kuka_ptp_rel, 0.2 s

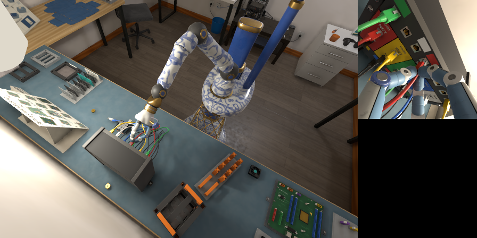R joints 63 41 46 96 5 0 21, 693 -260 233, 85 -7 -53, 19 -89 42, 3, tips 0 -10 146, 9 5 146, -8 6 147. Torso joints 514. Base. Camera 910 26 953, -49 -18 -85, -44 89 7

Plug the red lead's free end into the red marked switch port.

PTP_REL {A1 -0.35, A2 -0.47, A3 -0.28, A4 -0.49, A5 0.25, A6 0.66, A7 0.24}
GRIP(7.5)
